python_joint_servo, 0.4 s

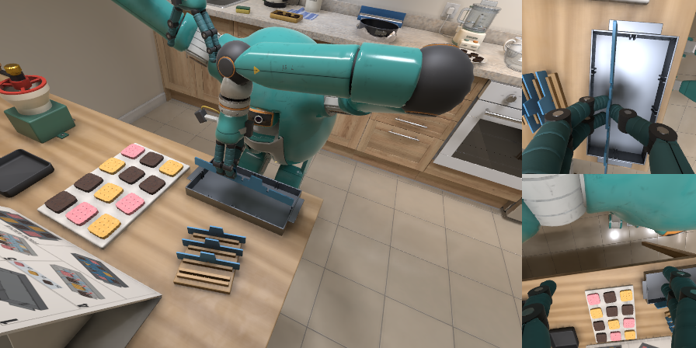R joints 156 78 -59 129 150 -104 9, 226 -157 265, 0 0 -100, 0 100 0, 126, tips 0 -75 146, 12 74 147, -12 74 147. L joints 145 63 -91 124 111 -80 97, 398 85 98, 10 2 -99, -98 -15 -10, 0, tips 0 8 144, 12 -7 146, -12 -7 146. Torso joints 364. Base. Camera 758 337 510, -65 -31 -69, -50 86 8
right.servo_j([2.714, 1.365, -1.035, 2.249, 2.624, -1.814, 0.153])
right.gripper.move(0.126)
right.move_thumb(0.000, -0.075, 0.146)
right.move_index(0.012, 0.074, 0.147)
right.move_middle(-0.012, 0.074, 0.147)
left.servo_j([2.532, 1.100, -1.590, 2.167, 1.945, -1.400, 1.688])
left.gripper.move(0.000)
left.move_thumb(0.000, 0.008, 0.144)
left.move_index(0.012, -0.007, 0.146)
left.move_middle(-0.012, -0.007, 0.146)
torso.move(0.364)
base.move(0.000, 0.000, 0.000)

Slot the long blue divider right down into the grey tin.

left.servo_j([2.511, 1.080, -1.587, 2.255, 1.907, -1.357, 1.749])
left.move_thumb(0.000, -0.006, 0.137)
left.move_index(0.012, 0.004, 0.141)
left.move_middle(-0.012, 0.004, 0.141)
